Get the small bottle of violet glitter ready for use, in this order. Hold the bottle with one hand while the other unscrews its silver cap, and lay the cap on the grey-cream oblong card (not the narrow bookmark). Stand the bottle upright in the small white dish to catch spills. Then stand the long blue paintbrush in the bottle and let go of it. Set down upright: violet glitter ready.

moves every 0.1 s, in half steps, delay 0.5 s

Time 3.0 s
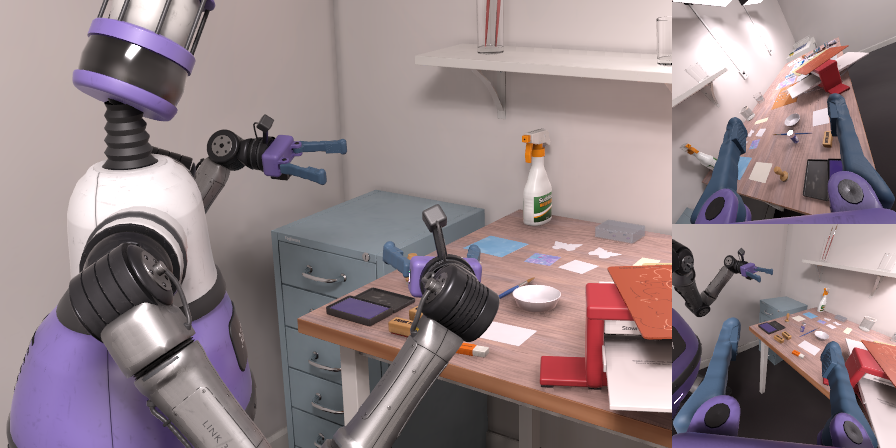C518 R527621578493507600599512506100e478676508 L495621710594507466465525410100e396677703

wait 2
L503500505502498500500
L506500509504496499500
L510502514509494497500
L514502521513490496500
L518502526517486495500
L521502532519484493500
L524500537524482492500
L525498541528480493500
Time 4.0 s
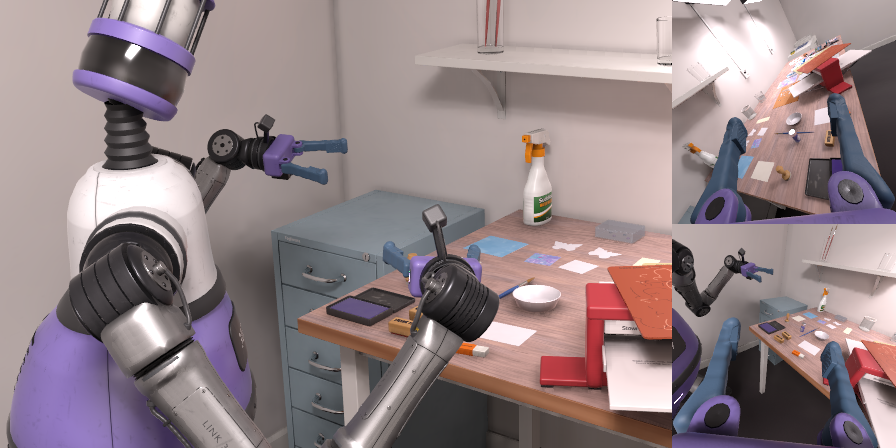C518 R527621578493507600599512506100e478676508 L496621711594507467467526410100e396677704

L524496545532478494500
L526494549538476493500
L525492553542474491500e506494511
L523488555546474492500
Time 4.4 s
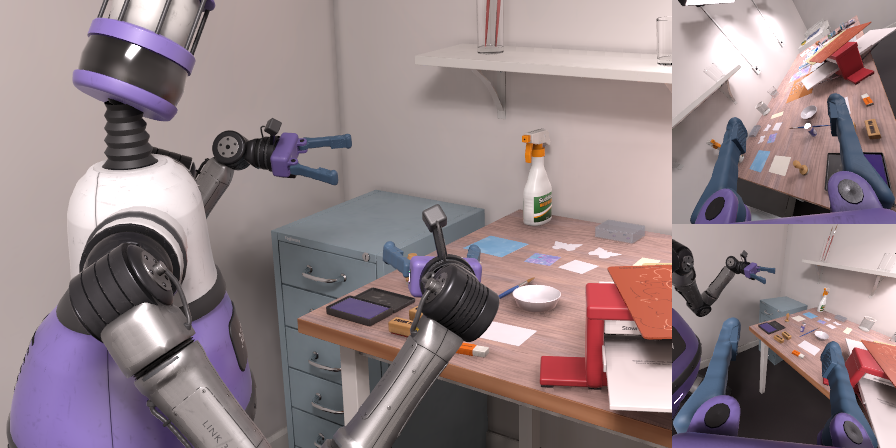C518 R527621578493507600599512506100e478676508 L499622716597507477476539411100e397677705

L521484553552472493500
L521478551556470494500
L520474548560470495500
L516468546566470496500e512492512
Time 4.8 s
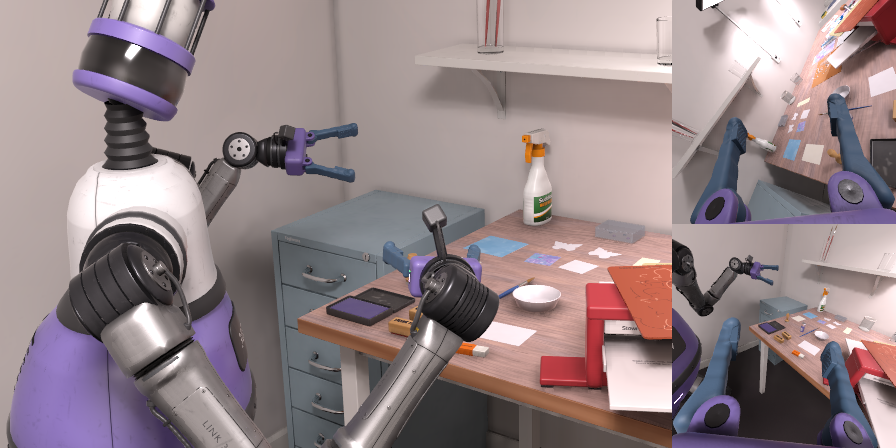C518 R527621578493507600599512506100e478676508 L505621726600505495493561421100e400676706

L516462537570470494500e510490514
L513458529574470497500e514494513
L513454519578470498500e518496513
L513452504582470499500e518494513
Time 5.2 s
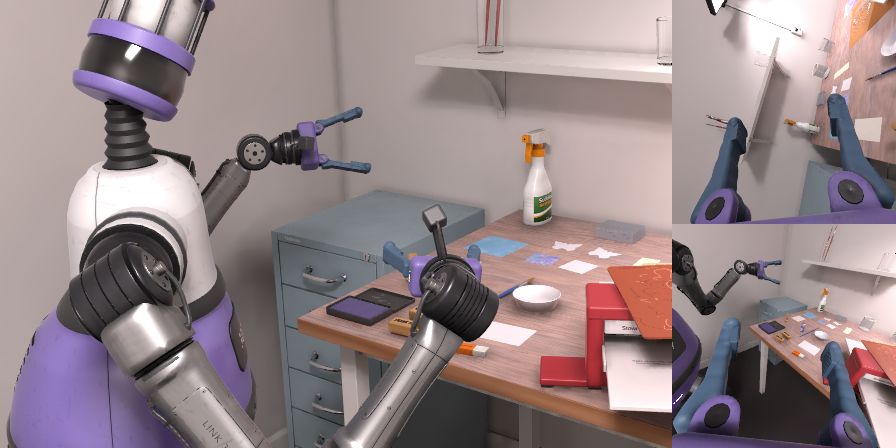C518 R527621578493507600599512506100e478676508 L510617738599497516511587451100e402675709

L514452492585470501500e516494511
L516452479589470502500e516492511
L519456465591470502500e516492513
L521464451593472503500e516490515
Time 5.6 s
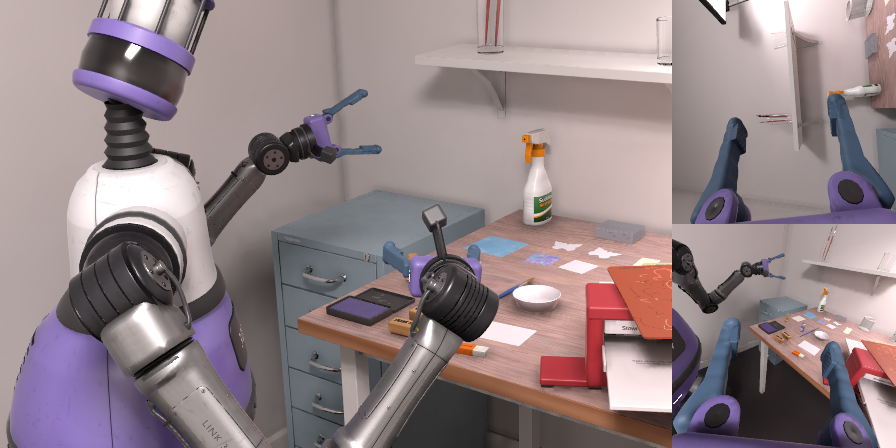C518 R527621578493507600599512506100e478676508 L514609747592480532519598507100e405673712

L526472438597474503500e516490515
L529482428599474504500e516490513
L532496423599476504500
L533510417599478504500
